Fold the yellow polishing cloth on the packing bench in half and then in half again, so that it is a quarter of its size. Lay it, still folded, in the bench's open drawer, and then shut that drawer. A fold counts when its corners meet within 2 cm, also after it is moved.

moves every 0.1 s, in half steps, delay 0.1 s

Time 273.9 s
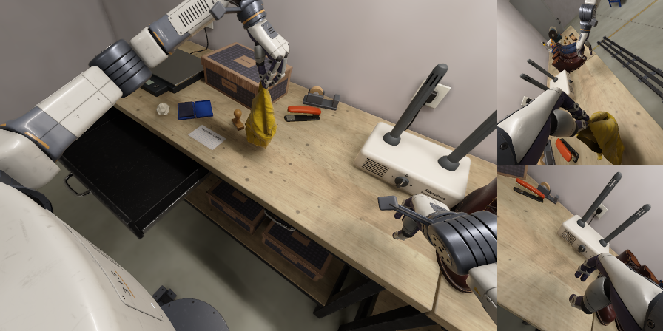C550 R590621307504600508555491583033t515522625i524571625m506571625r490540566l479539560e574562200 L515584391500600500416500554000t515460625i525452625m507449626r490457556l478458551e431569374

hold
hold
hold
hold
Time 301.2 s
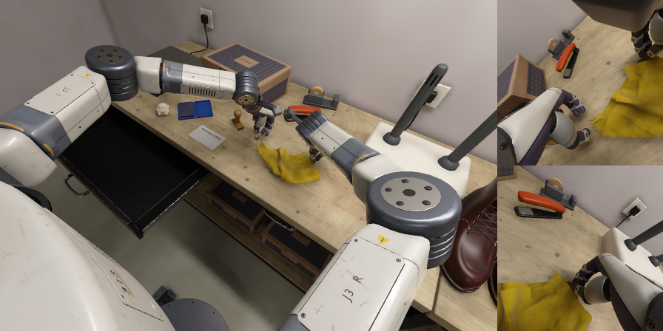C550 R561645379496600503578501562000t516543623i523554625m507554625r490542556l478542551e555569284 L516643403492599491436488425031t515476624i524430625m506430625r490460566l479461560e424573376

R506500499509514516500 L506528489512498490500
R504500499506510509500 L505522495
R502500500503506505500 L502520498
L502516498
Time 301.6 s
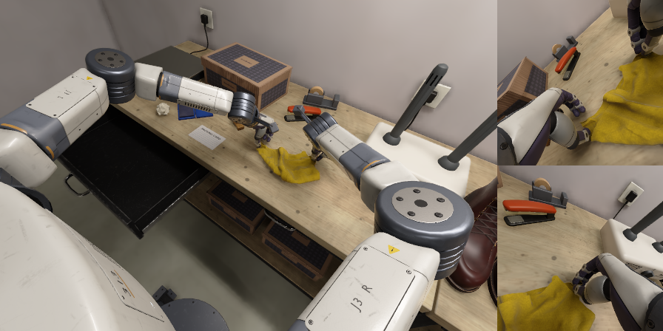C550 R562645379486598510584506554000t516543623i523554625m507554625r490543556l478542551e557570282 L518649400500600500437500423031t515476624i524430625m506430625r490460566l479461560e423575376

hold
hold
Lt501500501
hold
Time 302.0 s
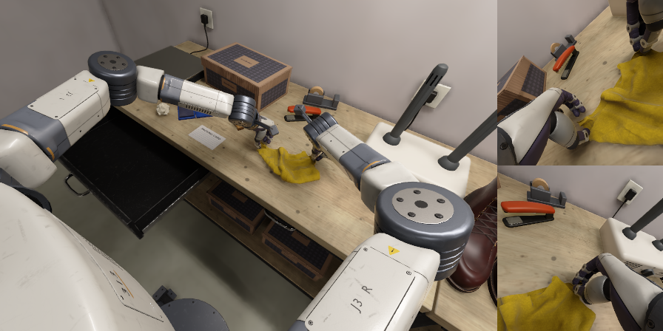C550 R562645379485598511584507553000t516543623i523554625m507554625r490543556l478542551e557571282 L518651400500600500437500423031t514476624i524430625m506430625r490460566l479461560e423577376

Lt501497501i500504500m500503500
L498504498t501495500i500505500m500505500
Lt501494500i500505500
L496504497t501494500i500505500m500505500
L495504495t501495500i500505500m500505500
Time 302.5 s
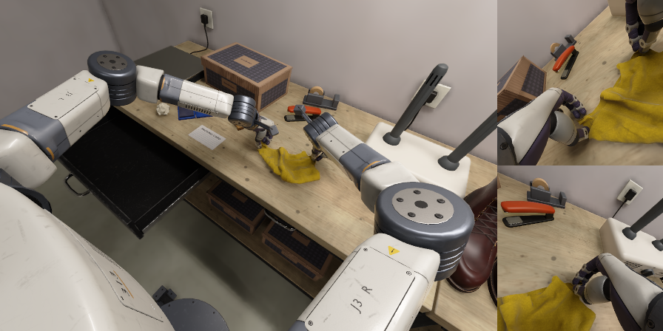C550 R562645379485598511584507553000t516543623i523554625m507554625r490543556l478542551e557571282 L518650400500600500437500423022t514472625i524435625m506435625r490460566l479461560e423576376

L495504495t501494500i500505500m500505500
L495504495t500495500i500505500m500505500
L495504495t500495500i500506500m500505500
L497504495t500494500i500506500m500505500
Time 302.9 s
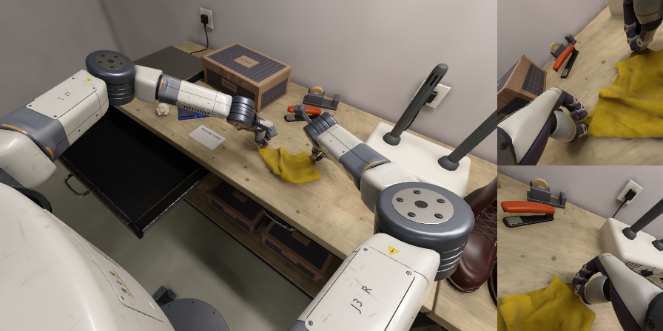C550 R562645379485598511584507553000t516543623i523554625m507554625r490543556l478542551e557571282 L517650398500600500437500423009t515465625i524442626m506442625r490460566l479461560e422576377

L496504497t500495500i500506500m500505500
L496504497t501494500i500506500m500505500
L494506497t501493500i500507499m500505500
L495506495t500493499i500506498m500505499
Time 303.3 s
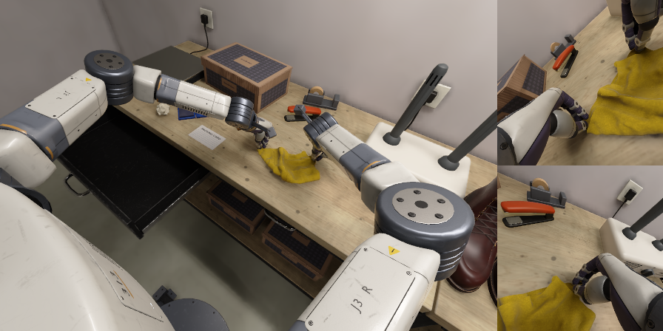C550 R562645379485598511584507553000t516543623i523554625m507554625r490543556l478542551e557571282 L516650398500600500437500423000t515460625i524448626m506447626r490460566l479461560e421576377

Lt500497499i499505499m500504499
Lt501492497i498504498m500505497r500500499l500500499
L498506500t502487496i498506498m500507497r500500497l501500497
Lt502483494i497508497m499508496
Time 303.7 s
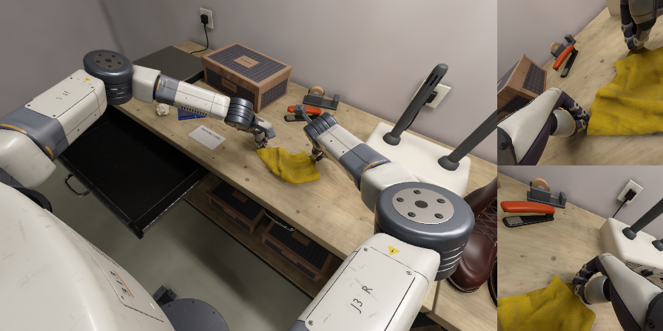C550 R562645379485598511584507553000t516543623i523554625m507554625r490543556l478542551e557571282 L516650397500600500437500423000t514459625i524451625m506448626r490460566l478461559e421576377

Lr500500497l501499497
Lr500500497
R502498498500498500500 L500502502r500500497l501500498
R505492495502492498500 L501490504r500500497l500500498
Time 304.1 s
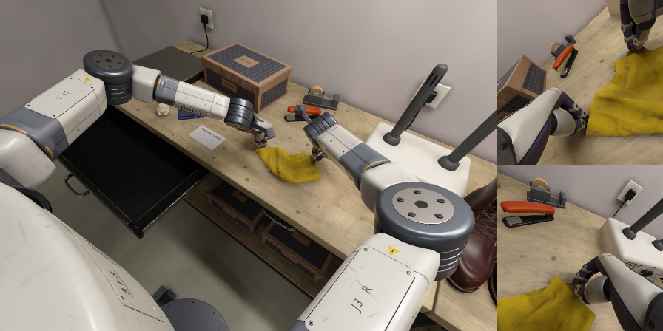C550 R562645379485598511584507553000t516543623i523554625m507554625r490543556l478542551e557571282 L516650397500600500437500423000t514458625i524452625m505448626r490460562l479460556e420576377

R508486491502486498500 L502476511l500500498
R510482488503482496500 L505464515r500499497l500500498
R512480488503482496500 L507460518l500499498
R512480488505480497500 L509460518r500499498
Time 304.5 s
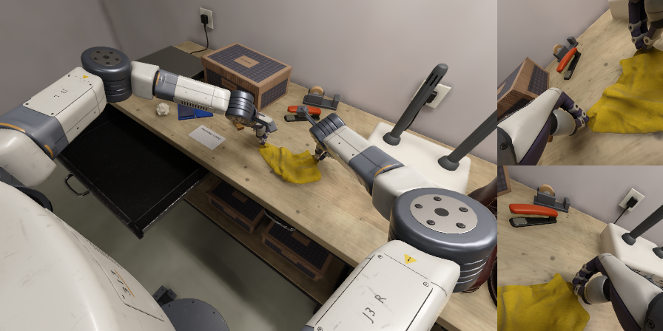C550 R564642377486598511579504562000t516543623i523554625m507554625r490543556l478542551e560569278 L517645399500600500437500423000t514455624i523453625m505449626r490459558l479460553e420574377

R512480488505482497500 L511464520r500499498l500499499
R512482488503484496500 L510470522l500499499e509480497
R508486491502486498500 L507478518r499499499
L504488511r499498499
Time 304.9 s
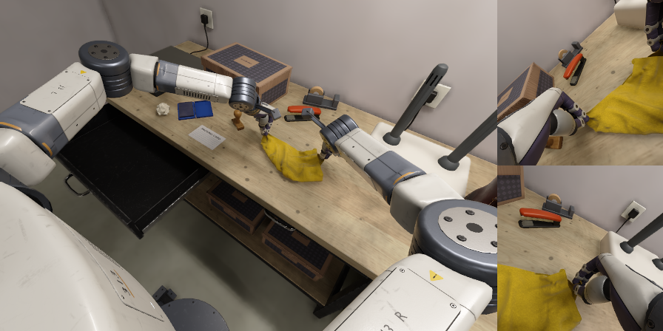C550 R566638375487598512570500571000t516543623i523554625m507554625r490543556l478542551e564567272 L519638403500600500437500423000t514455624i524453625m505449626r490458556l478459551e421571377

R500498498
L500500500
hold
hold
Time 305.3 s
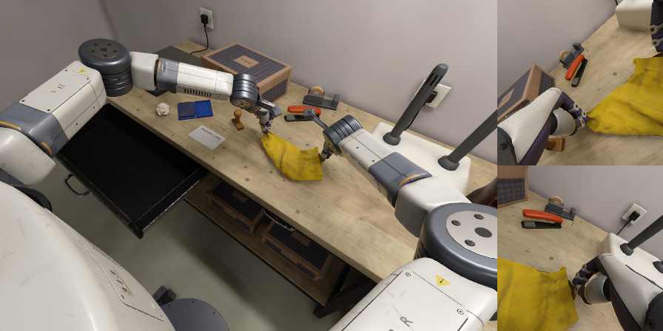C550 R566637375487598512569500573000t516543623i523554625m507554625r490543556l478542551e565566271 L519637404500600500437500423000t514455624i524453625m505449626r490457556l478458551e422570377

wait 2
R501488494 L498486500t502488496
R502472486502498498500 L496470497500500498500i498505498
R504454476504496499500t501509497 L495450493501500494500t502489496
R503442470504496499500 L494440489501500494500
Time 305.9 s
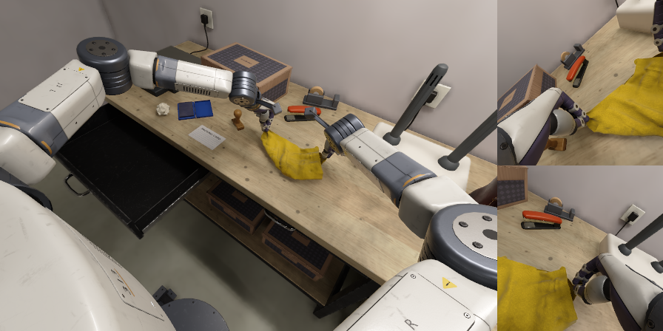C550 R567635374487598513568499573000t516543623i523554625m507554625r490543556l478542551e566565269 L519634404501600500437500423000t514455624i524453625m505449626r490457556l478458551e421569377

R503434470507496497500m499496498 L492430490501500492500
R501430472507496497500 L492428490501500492500e478462500
R499428473506496499500 L492426490501498492500t502490496m500506497
R496426475504496499500t501508497 L494428489501498492500
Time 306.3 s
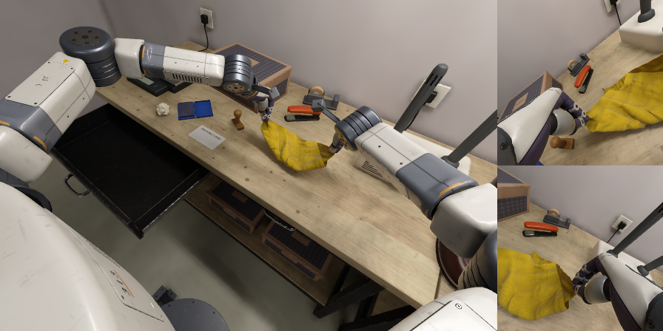C550 R567622367489598517566495575000t516543624i523554625m506554625r490543556l478542551e569558260 L517621402506600501437505423000t514455624i524452625m505449626r490457556l478458551e416563377

R496426477505496497500 L494426489501500492500
R493426481507496497500e502462468 L492428488501500494500
R493426482506496499500 L492426488501500492500
R493424482506496499500 L492426488501498492500
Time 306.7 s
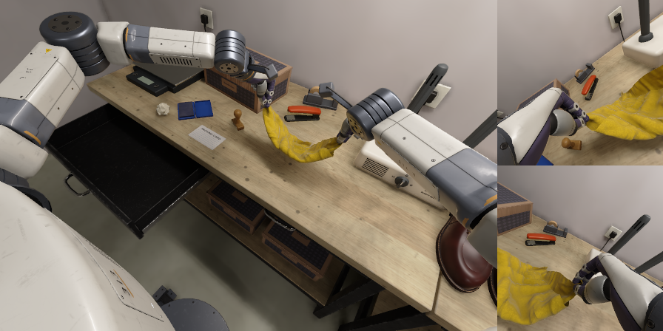C550 R566606363490597521564490576000t516543624i523554625m506554625r490543556l478542551e571551252 L516605400512599503438509422000t514455624i523452625m505449626r490457556l478458551e411557377

R493424482506496499500 L492426486501498492500e483466493
R493426482505496497500i499496499 L494428487501500492500
R493430484505496497500 L494432489501500494500
R494436487504496499500 L494438491501500494500
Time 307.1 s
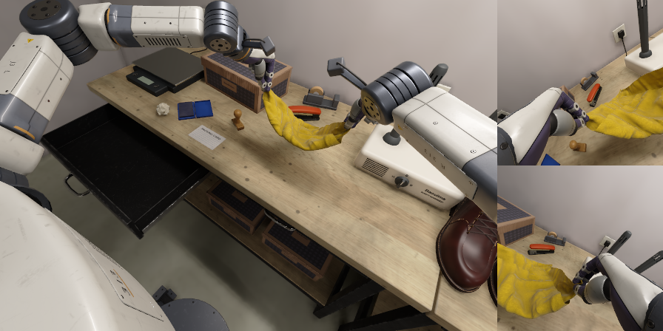C550 R565590359491596525562486578000t515543624i523554625m506554625r490543556l478542551e571545246 L515590397517598504439514422000t514455624i523452625m505449626r490457556l478458551e407551375

R496452491504498499500 L495452493501500494500
R497466493 L497468495
R497482495502498500500 L498482498
hold
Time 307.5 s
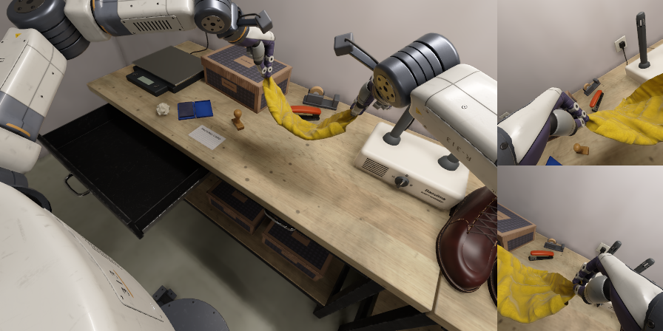C550 R564579357492596527560483578000t515543624i523553625m506554625r490543556l478542551e570542243 L514579395521598505440517422000t514455624i523452625m505449626r490457556l478458551e405548375

R500500500500500500500
hold
hold
hold
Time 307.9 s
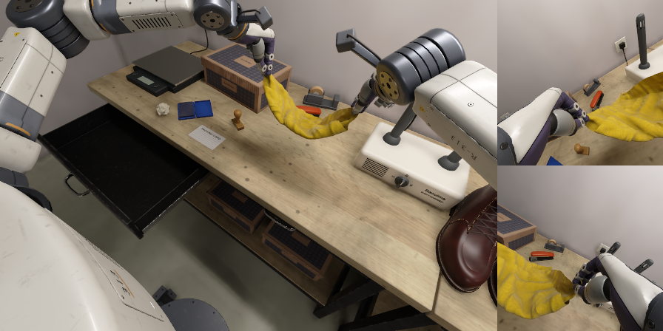C550 R564578357491596528560483578000t515543624i523553625m506554625r490543556l478542551e570542242 L514578395521598505440517422000t514455624i523452625m505449626r490457556l478458551e405547375

hold
hold
hold
hold
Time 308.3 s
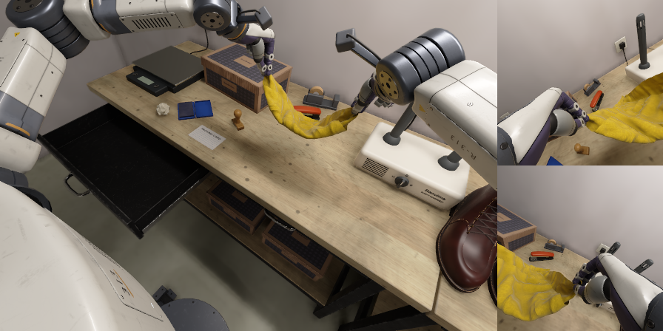C550 R564578357491596528560483578000t515543624i523553625m506554625r490543556l478542551e570541242 L514578395521598505440517422000t514455624i523452625m505449626r490457556l478458551e405547375

hold
hold
hold
hold
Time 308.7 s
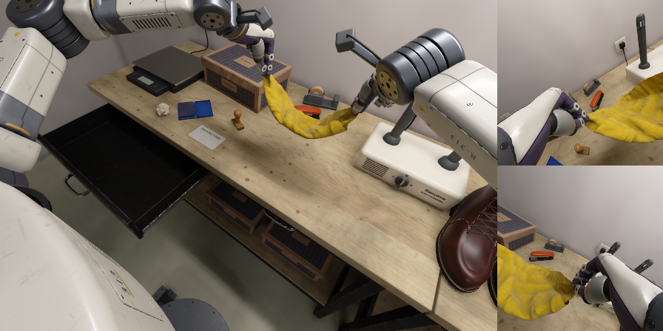C550 R564578357491596528560483578000t515543624i523553625m506554625r490543556l478542551e570542242 L514578395521598505440517422000t514455624i523452625m505449626r490457556l478458551e405547375

hold
hold
hold
hold
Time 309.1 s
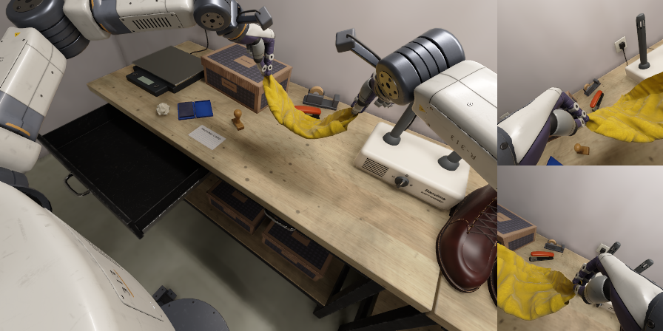C550 R564578357491596528560483578000t515543624i523553625m506554625r490543556l478542551e570542242 L514578395521598505440517422000t514455624i523452625m505449626r490457556l478458551e405547375

hold
R511506494503500505500 L493506507495500493500
R521514485508498512500 L483512513490502486500
R531520477511496516500 L476518518485502481500
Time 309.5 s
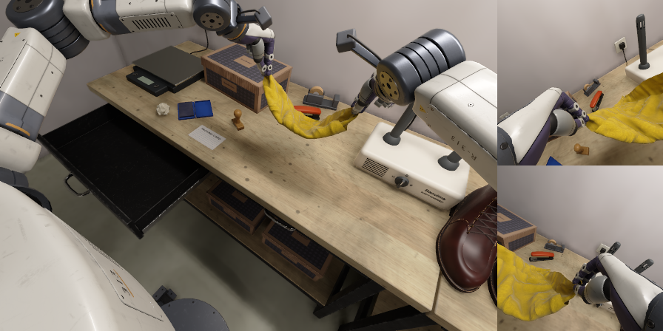C550 R564579356490595528560483578000t515543624i523553625m506554625r490543556l478542551e571542241 L513579396523597503440517422000t514455624i523452625m505449626r490457556l478458551e404548375

R535522474513496521500 L474522520481504480500
R539524473513498521500 L471526523480504478500e447534503
R537522474511498520500 L473524524480504478500
R530518479509496518500 L476520520483504481500
